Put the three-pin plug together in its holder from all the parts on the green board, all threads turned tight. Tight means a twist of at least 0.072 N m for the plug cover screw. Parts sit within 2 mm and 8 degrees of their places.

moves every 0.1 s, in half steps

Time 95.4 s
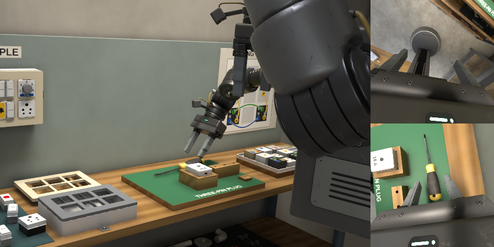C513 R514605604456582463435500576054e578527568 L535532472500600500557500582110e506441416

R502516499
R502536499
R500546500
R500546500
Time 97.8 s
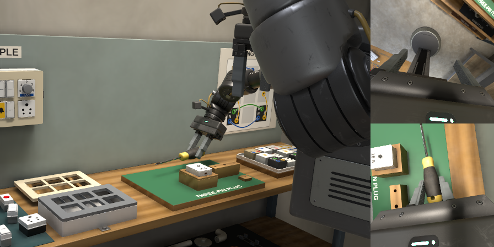C513 R514603603456582462430496572032e579525568 L535532472500600500557500582110e506441416

R504434468525434531500
R502456462531420540500e526458509
R502470462531416544500e516476506
R502472462532416546500e515480504
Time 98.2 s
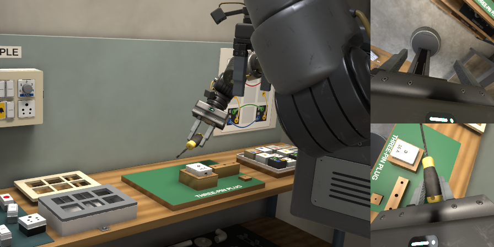C513 R515593596457579456410466526032e584515570 L535532472500600500557500582110e506441416

R502464462534416547500e517474507
R501456460533416550500e518470504
R503446459531416551500e516466501
R503442459530418552500e518462502
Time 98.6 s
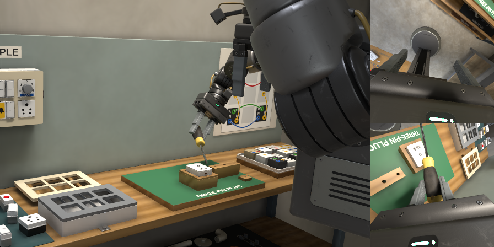C513 R516584588459576449430438465032e588509571 L535532472500600500557500582110e506441416

R501438460529420555500e520462501
R502436462530422557500e523464501
R504432460530422560500e520466498
R503434459530422560500e519466499
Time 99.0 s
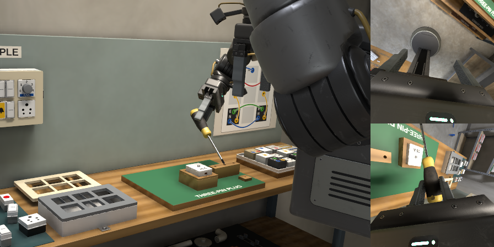C513 R516572581460571443487433426032e593501571 L535532472500600500557500582110e506441416

R503438459528422561500e514466495
R502444462528424564500e515472497
R502448462528426564500e512476496
R502458462527428566500
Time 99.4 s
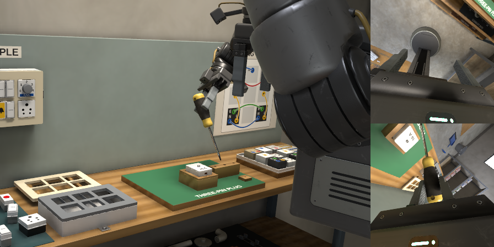C513 R516560573462567436552458426032e596495571 L535532472500600500557500582110e506441416

R502468462526430565500
R504484468520442557500
R503494476516458543500e504504499
R501512487507476524500e499518506
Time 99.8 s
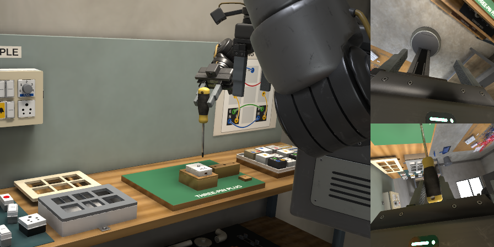C513 R517556566464563431587496451032e599493571 L535532472500600500557500582110e506441416

R499522496e492520503
R500520500
hold
hold
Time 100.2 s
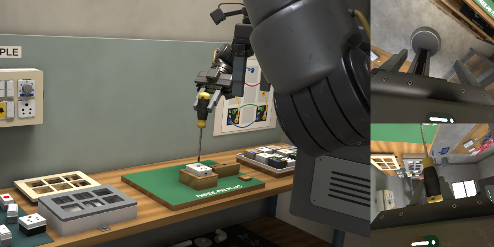C513 R517560566465562430589500455032e598496571 L535532472500600500557500582110e506441416

hold
hold
hold
R500504503
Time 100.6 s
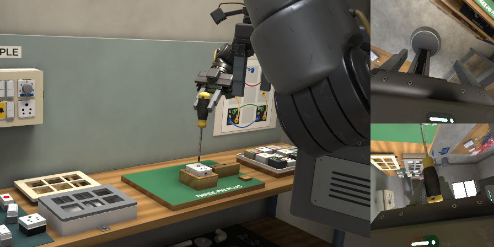C513 R517559566464562430589500455032e598496571 L535532472500600500557500582110e506441416

R501506504
R502508506
R502508506
R501510504
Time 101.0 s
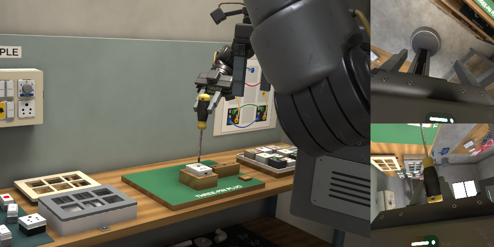C513 R517561567464562430589500454032e597497571 L535532472500600500557500582110e506441416

R501512502
R500512500
R500512500
R500512500
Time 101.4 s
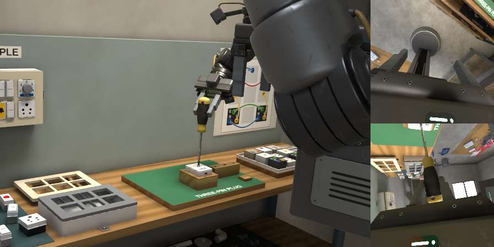C513 R517564567464562430589500455032e597498572 L535532472500600500557500582110e506441416

R502512499
R500500500
hold
hold
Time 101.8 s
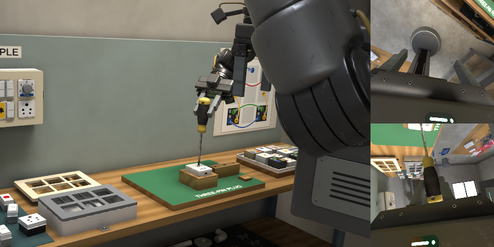C513 R517564567464562430589500454032e597498572 L535532472500600500557500582110e506441416

hold
hold
R500500497
hold
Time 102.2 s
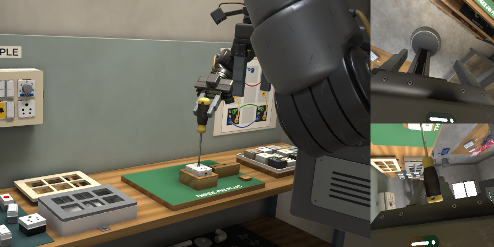C513 R517564567464562430589500454032e597498572 L535532472500600500557500582110e506441416

R500504500
R500506500499506498500
R500506500502518499500
R500506500502530499500
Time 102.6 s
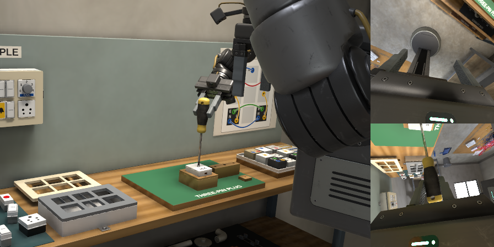C513 R517564567461562432587500450032e599499572 L535532472500600500557500582110e506441416

R500506503500536500500
R500506503499536498500
R498506504499538498500
R497506502499538498500
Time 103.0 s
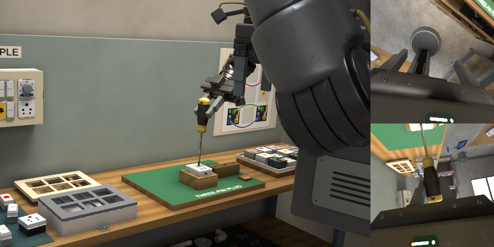C513 R517564568446562443572500431032e613503574 L535532472500600500557500582110e506441416

R498506501499538498500
R500506503499538498500
R500506503497538500500
R500504503497532500500
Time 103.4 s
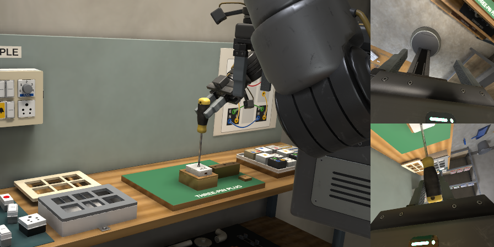C513 R517564568433562459553500415032e623506575 L535532472500600500557500582110e506441416

R498504501499520498500
hold
hold
R500504500
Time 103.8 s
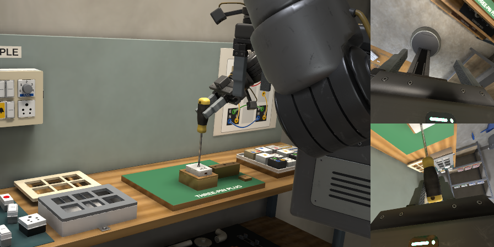C513 R516564568430562464546500411032e626507574 L535532472500600500557500582110e506441416

hold
R500492500
R500478500
R500460503494506495500
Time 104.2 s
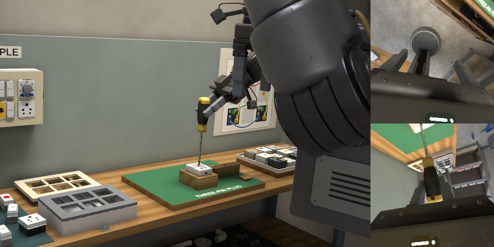C513 R516562568431562464546500411032e626507574 L535532472500600500557500582110e506441416

R500454507486514490500
R500474517471528479500
R498500528452544467500
R496526540441556458500
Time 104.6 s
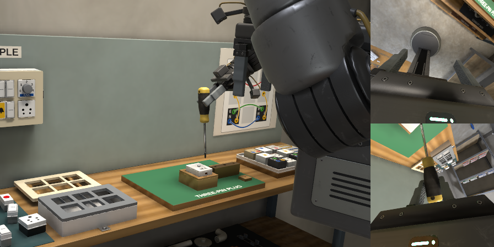C513 R516557571433564464527477407032e624504574 L535532472500600500557500582110e506441416

R497542544438562453500
R496554542439564452500
R497562541440566454500e455518502
R498568538443566454500
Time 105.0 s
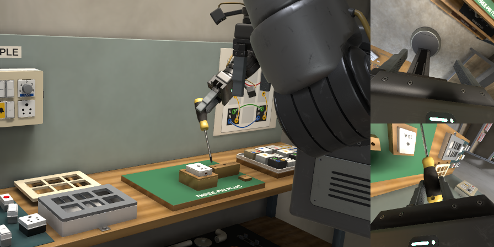C513 R516567580438570463475438425032e616507575 L535532472500600500557500582110e506441416

R499572540442568453500
R497572541445570453500
R497570541447570452500
R497568541447572452500
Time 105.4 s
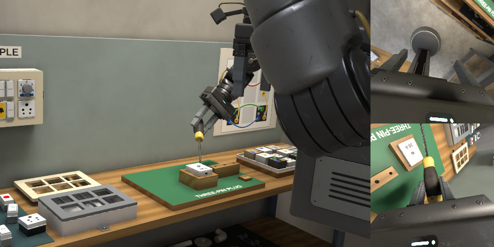C513 R515582589445575463428435476032e605514575 L535532472500600500557500582110e506441416

R497560541449572453500
R499550540451574451500
R499542540452574453500
R499542540455574454500
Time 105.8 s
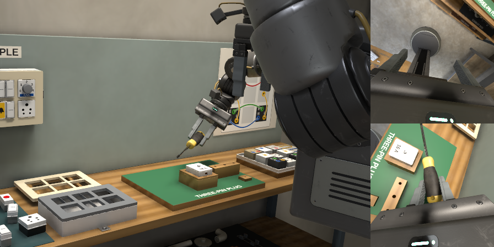C513 R515593597451578462414464537032e588520572 L535532472500600500557500582110e506441416

R499546540458574454500e378546449
R496550532469558463500e408558453
R496558522480538475500
R500566510492518489500
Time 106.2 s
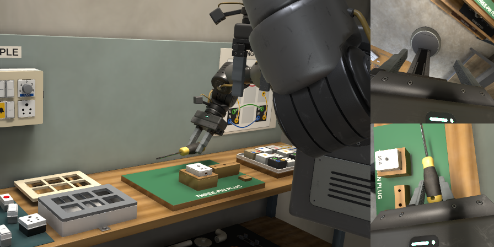C513 R514603603456582463432498574032e569531563 L535532472500600500557500582110e506441416

R503568505498506497500e504552492
R501554502e513538498
R501534502
R500514500
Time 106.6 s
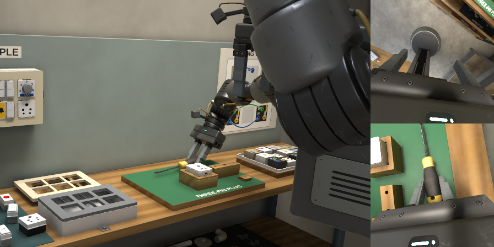C513 R515614604457582463434500576032e570540562 L535532472500600500557500582110e506441416

hold
hold
R500498500
hold
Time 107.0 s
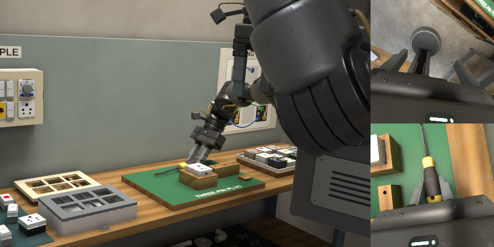C513 R515614604457582463434499575032e570540562 L535532472500600500557500582110e506441416

hold
R500500500500500500518
hold
Re505498504
